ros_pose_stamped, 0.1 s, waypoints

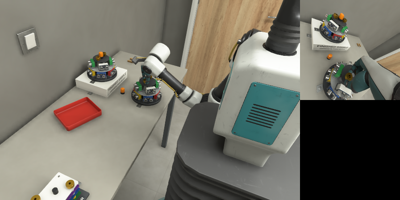R 434 -346 124, -2 0 -100, 68 -73 -1, 10, tips 14 30 124, 15 66 125, 6 45 63, -10 43 56, -22 42 51. Base. Camera 107 518 737, 25 -74 -63, -92 -38 7
pose: {position: {x: 0.4342, y: -0.3457, z: 0.1237}, orientation: {x: -0.930, y: -0.368, z: 0.009, w: 0.003}}
gripper: {position: 0.0102}
thumb: {thumb_x: 0.0142, thumb_y: 0.0301, thumb_z: 0.1244}
index: {index_x: 0.0149, index_y: 0.0657, index_z: 0.1253}
middle: {middle_x: 0.0064, middle_y: 0.0449, middle_z: 0.0625}
ring: {ring_x: -0.0104, ring_y: 0.0433, ring_z: 0.0556}
little: {little_x: -0.0219, little_y: 0.0415, little_z: 0.0509}
base: {forward: 0.0000, left: 0.0000, turn_left: 0.000}

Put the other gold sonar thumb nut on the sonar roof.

pose: {position: {x: 0.4347, y: -0.3450, z: 0.1230}, orientation: {x: -0.882, y: -0.472, z: 0.004, w: 0.001}}
gripper: {position: 0.0124}
thumb: {thumb_x: 0.0145, thumb_y: 0.0275, thumb_z: 0.1243}
index: {index_x: 0.0150, index_y: 0.0673, index_z: 0.1251}
middle: {middle_x: 0.0064, middle_y: 0.0449, middle_z: 0.0624}
ring: {ring_x: -0.0102, ring_y: 0.0428, ring_z: 0.0557}
little: {little_x: -0.0212, little_y: 0.0408, little_z: 0.0511}
base: {forward: -0.0002, left: 0.0005, turn_left: 0.000}
